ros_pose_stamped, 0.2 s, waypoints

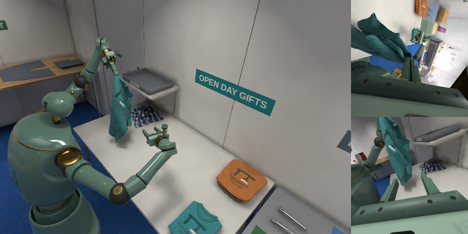R 543 -306 289, 15 98 -14, 98 -16 -7, 60. L 525 12 516, -4 -78 -63, -8 -62 78, 2. Base. Camera 46 -1057 997, 56 61 -56, 76 -64 5
right_pose: {position: {x: 0.5432, y: -0.3061, z: 0.2890}, orientation: {x: -0.589, y: -0.471, z: -0.482, w: 0.447}}
right_gripper: {position: 0.0601}
left_pose: {position: {x: 0.5254, y: 0.0119, z: 0.5163}, orientation: {x: 0.901, y: -0.047, z: -0.001, w: 0.432}}
left_gripper: {position: 0.0022}
base: {forward: 0.0000, left: 0.0000, turn_left: 0.000}

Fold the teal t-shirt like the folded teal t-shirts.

right_pose: {position: {x: 0.5502, y: -0.3052, z: 0.2880}, orientation: {x: -0.573, y: -0.475, z: -0.478, w: 0.468}}
left_pose: {position: {x: 0.5242, y: 0.0102, z: 0.5128}, orientation: {x: 0.900, y: -0.095, z: -0.011, w: 0.426}}
left_gripper: {position: 0.0036}
base: {forward: 0.0000, left: 0.0001, turn_left: 0.000}
